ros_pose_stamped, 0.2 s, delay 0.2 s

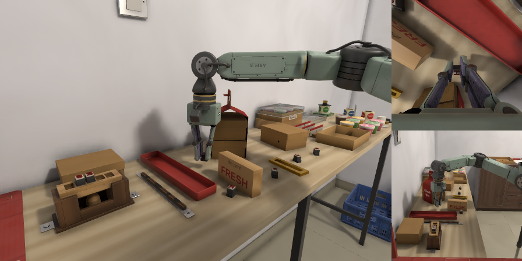R 783 51 50, 2 1 -100, 82 57 2, 15. Camera 303 416 291, 79 -55 -27, -58 -82 0
pose: {position: {x: 0.7833, y: 0.0509, z: 0.0502}, orientation: {x: 0.463, y: 0.886, z: 0.007, w: 0.005}}
gripper: {position: 0.0147}

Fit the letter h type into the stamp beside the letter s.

pose: {position: {x: 0.7732, y: 0.1144, z: 0.1157}, orientation: {x: 0.505, y: 0.849, z: 0.104, w: 0.112}}
gripper: {position: 0.0000}
